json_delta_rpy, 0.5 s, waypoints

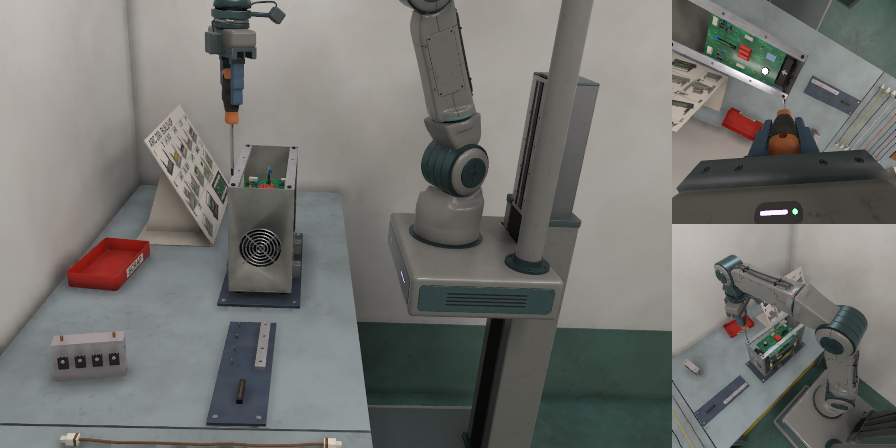R 522 110 423, 0 1 -100, -50 86 1, 31. Base. Camera 388 1250 639, -6 -92 -38, -100 4 6

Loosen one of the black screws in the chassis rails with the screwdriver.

{"arm": {"position": {"x": -0.3, "y": -1.2, "z": -6.8}, "rotation": {"roll": -0.1, "pitch": 0.0, "yaw": 0.1}, "grip": 0.20}}
